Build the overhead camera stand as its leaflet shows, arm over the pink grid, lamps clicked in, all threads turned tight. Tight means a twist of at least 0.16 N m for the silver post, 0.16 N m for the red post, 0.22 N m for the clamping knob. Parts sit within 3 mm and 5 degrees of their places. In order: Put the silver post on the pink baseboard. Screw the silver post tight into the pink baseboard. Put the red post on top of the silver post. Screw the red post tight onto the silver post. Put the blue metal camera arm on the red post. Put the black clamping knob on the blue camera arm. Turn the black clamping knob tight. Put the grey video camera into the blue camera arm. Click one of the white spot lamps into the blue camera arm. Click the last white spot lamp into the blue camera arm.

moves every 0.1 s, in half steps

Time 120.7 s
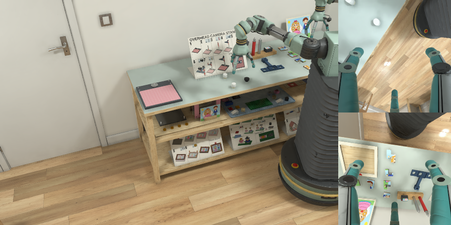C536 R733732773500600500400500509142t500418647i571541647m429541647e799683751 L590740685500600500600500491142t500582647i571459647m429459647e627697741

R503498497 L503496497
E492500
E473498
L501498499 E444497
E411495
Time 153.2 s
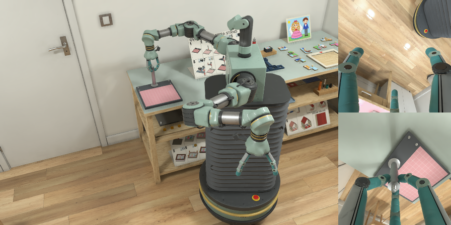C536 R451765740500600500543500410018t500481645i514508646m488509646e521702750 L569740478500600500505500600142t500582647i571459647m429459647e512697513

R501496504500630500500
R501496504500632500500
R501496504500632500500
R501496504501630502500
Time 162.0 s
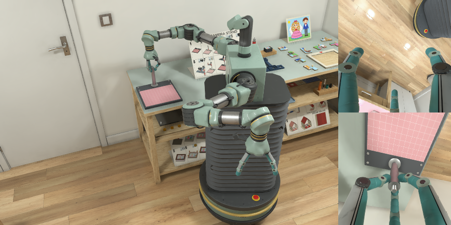C536 R450766741500600500400500501019t500481645i515508646m486508645e520707751 L569740478500600500506500600142t500582647i571459647m429459647e512697513

hold
R503496500
hold
R504494502
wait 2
R503494500500498500500t500507497i490495495m509493495
R503494500500496500500t500499500i499500500m501500500
R503494500500490500500t500498500i501501500m499501500
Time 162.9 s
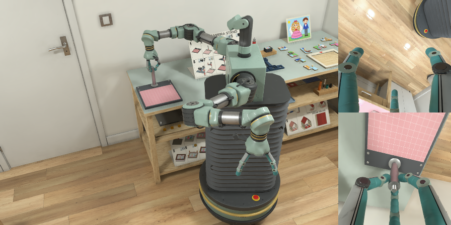C536 R450766741501600500400501500020t500480646i516509646m485509646e520707751 L569740478500600500506500600142t500582647i571459647m429459647e512697513

R504496502500480500500t500497500i502501500m498501500
R503498500500460500500
R503498500500438500500t500499500
R503498500500410500500t500501500i500500499
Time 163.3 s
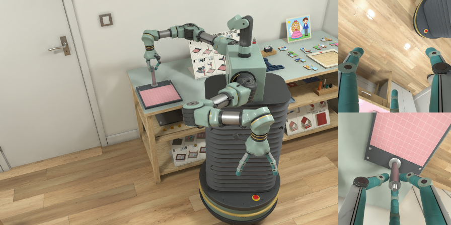C536 R451765741501600500403501477025t500478646i518510646m484510646e520706751 L569740478500600500506500600142t500582647i571459647m429459647e512697513

R503498500500388500500
R503498500498374501500
R503498500498370501500
R504498499500370500500
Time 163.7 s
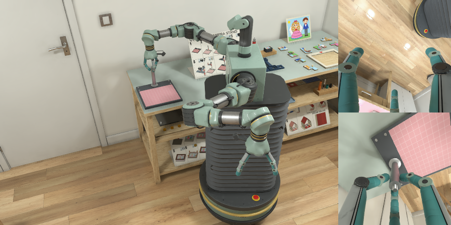C536 R451765741500600500444500417025t500479646i518511646m483510646e521704751 L569740478500600500506500600142t500582647i571459647m429459647e512697513

R504498499500370500500i500499500
R502498499500370500500
R502498499500370500500
R503498500500370500500m501501499
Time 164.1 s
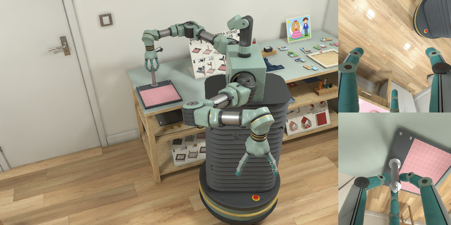C536 R451766741500600500523500403025t500479646i518510646m483510646e521702751 L569740478500600500506500600142t500582647i571459647m429459647e512697513

R503496500500370500500
R503496500500370500500
R503496500499370498500
R503498500499372498500
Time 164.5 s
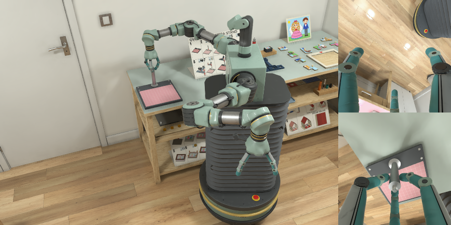C536 R451766741500600501587500451025t500479646i518510646m483510645e521701750 L569740478500600500506500600142t500582647i571459647m429459647e512697513

R503498500498372501500m500499500
R503498500498370501500
R503498500500370500500
R503498500500370500500
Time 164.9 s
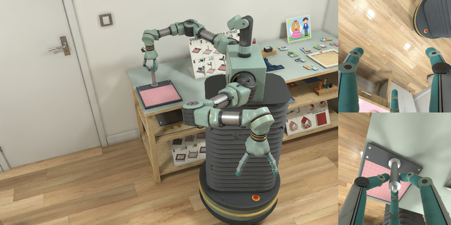C536 R451766741500600500595500530025t500479646i518510646m483510645e521699750 L569740478500600500506500600142t500582647i571459647m429459647e512697513

R501498502500370500500
R501498502498370501500
R503496500500370500500
R503496500500370500500
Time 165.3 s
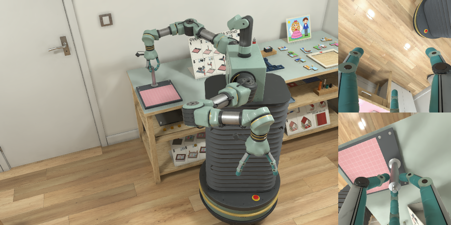C536 R451766741500600500543500590025t500479646i518510646m482510645e521698750 L569740478500600500506500600142t500582647i571459647m429459647e512697513

R503498500500370500500
R503498500499370498500
R503498500499372498500
R501498502499372498500
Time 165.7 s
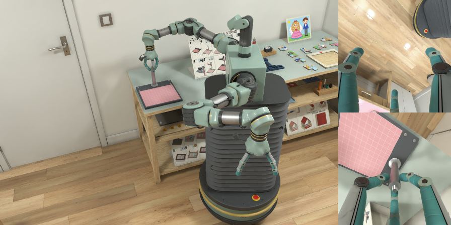C536 R451766741500600501463500593025t500479646i518510646m483510645e520697749 L569740478500600500506500600142t500582647i571459647m429459647e512697513

R502498499498378501500
R502496499498416501500
R503496500500458500500
hold
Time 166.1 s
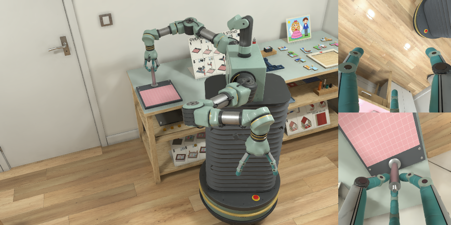C536 R451765741500600500418500558025t500479646i518510646m482510646e520696749 L569740478500600500506500600142t500582647i571459647m429459647e512697513

Rm501501500
hold
Rm501500500
hold
R503500500
hold
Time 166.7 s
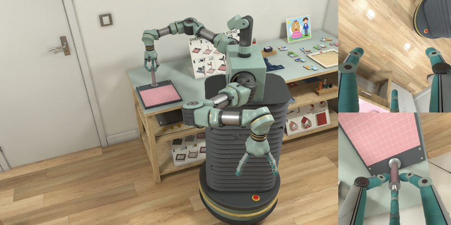C536 R451766741500600500418500557025t500479646i518510646m483510646e520696749 L569740478500600500506500600142t500582647i571459647m429459647e512697513

hold
hold
R503498500500502500500t500502501i498499501m502499501
R503498500500506500500t500503501i497499501m498501501
R503498500500512500500t500503501
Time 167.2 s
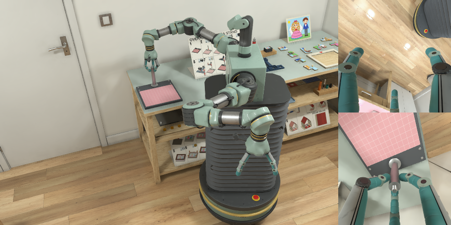C536 R451766741501600500419500559023t500481647i517509647m483510647e520696749 L569740478500600500506500600142t500582647i571459647m429459647e512697513

R502498499500520500500t500505500i500501500
R503498500500540500500t500504498i494497497m506496497
R501498502500562500500t500509495i487492493m514491493
R501498502501590502500t500510494i485491492m516491492
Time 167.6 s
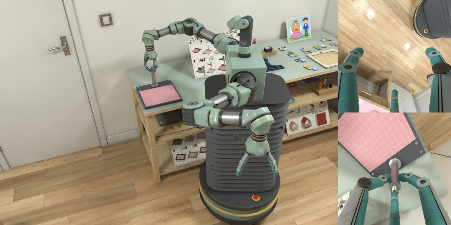C536 R451766741501600500434500575020t500482646i516508646m484510646e520697749 L569740478500600500505500600142t500582647i571459647m429459647e512697513

R501498502501612502500t500512494i482491491m516491492
R503496500501626502500t500515493i480491489m518490490
R503496500500630500500t500517491i477490486m521488487
R503496500500630500500t500519490i475488484m523486485
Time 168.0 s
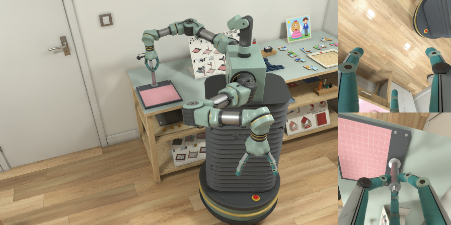C536 R451766741501600500513500599019t500483646i516507646m485509645e520698749 L569740478500600500506500600142t500582647i571459647m429459647e512697513

R503496500501630502500t500521488i472487481m526485483
R503496500501630502500t500522487i471486480m527484481e495500496
R503496500501630502500
R503496500500630500500
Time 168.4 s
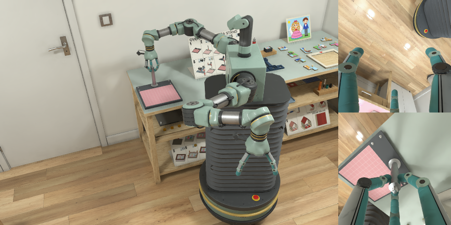C536 R451766741500600500582500558018t500483645i515507646m485509645e520698749 L569740478500600500506500600142t500582647i571459647m429459647e512697513

R503496500500630500500
R503496500500630500500
R503496500501630502500
R503496500501630502500
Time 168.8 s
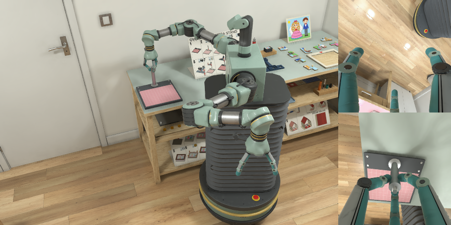C536 R451766741500600500598500480018t500484645i516507646m485509645e520700750 L569740478500600500506500600142t500582647i571459647m429459647e512697513

R503496500500628500500
R502496499500630500500
R502496499500630500500
R502496499501630502500
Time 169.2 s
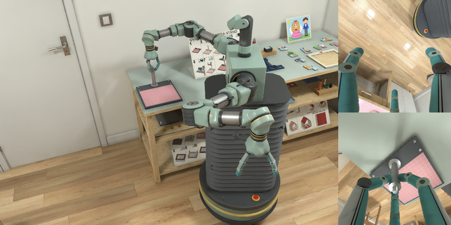C536 R451766741500600500552500414018t500484645i516507646m485509645e521702750 L569740478500600500506500600142t500582647i571459647m429459647e512697513

R502496499500628500500
R502496499500630500500
R502496499500630500500
R502496499502630499500
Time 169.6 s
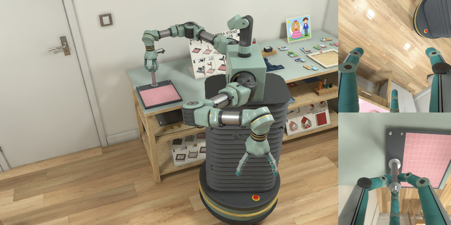C536 R451766741500600500472500404018t500483645i516507646m485509645e521704751 L569740478500600500506500600142t500582647i571459647m429459647e512697513

R502496499502630499500
R502496499500630500500
R502496499501630502500t501521488i470487480m526483482
R502496499501628502500
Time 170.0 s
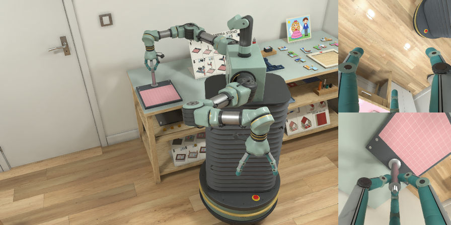C536 R451766741500600500411500455018t500483645i516507646m485509645e521706751 L569740478500600500506500600142t500582647i571459647m429459647e512697513

R502496499500622500500
R501496502500584500500
R501496502
R501496502500510500500
